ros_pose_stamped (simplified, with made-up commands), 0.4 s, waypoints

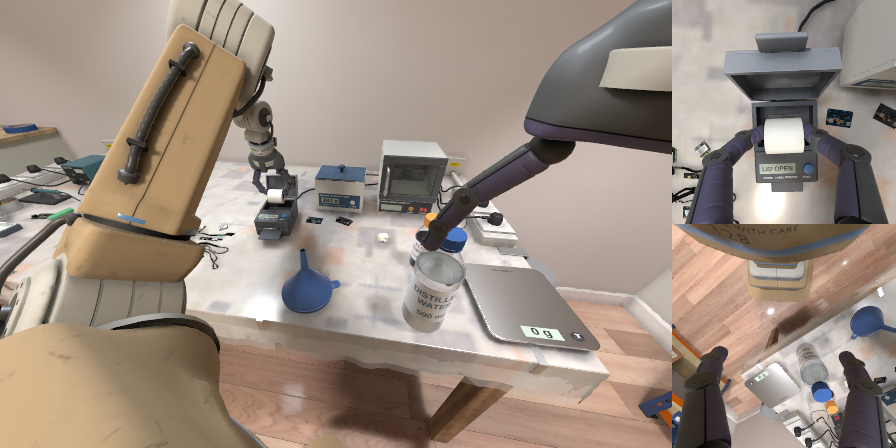R 281 44 297, 0 0 -100, 0 100 0, 126, tips 0 -74 146, 0 74 147. L 405 633 104, 20 19 -96, 68 -73 0, 37, tips 0 27 146, 0 -26 146. Camera 110 66 422, 56 58 -58, 72 -70 0
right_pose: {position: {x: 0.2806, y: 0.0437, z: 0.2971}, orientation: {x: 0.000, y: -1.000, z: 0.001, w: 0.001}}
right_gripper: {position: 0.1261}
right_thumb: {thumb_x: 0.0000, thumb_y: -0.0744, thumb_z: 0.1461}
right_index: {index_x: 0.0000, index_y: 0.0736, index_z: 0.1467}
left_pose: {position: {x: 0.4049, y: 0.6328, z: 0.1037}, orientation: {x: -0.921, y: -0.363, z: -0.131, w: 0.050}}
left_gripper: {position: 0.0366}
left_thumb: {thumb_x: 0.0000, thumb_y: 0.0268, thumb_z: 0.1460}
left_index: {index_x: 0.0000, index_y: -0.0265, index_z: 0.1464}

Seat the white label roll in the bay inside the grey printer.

right_pose: {position: {x: 0.2808, y: 0.0439, z: 0.2970}, orientation: {x: 0.000, y: -1.000, z: 0.001, w: 0.001}}
left_pose: {position: {x: 0.4102, y: 0.6373, z: 0.0782}, orientation: {x: -0.913, y: -0.383, z: -0.131, w: 0.053}}
left_gripper: {position: 0.0217}
left_thumb: {thumb_x: 0.0000, thumb_y: 0.0152, thumb_z: 0.1429}
left_index: {index_x: 0.0000, index_y: -0.0097, index_z: 0.1414}
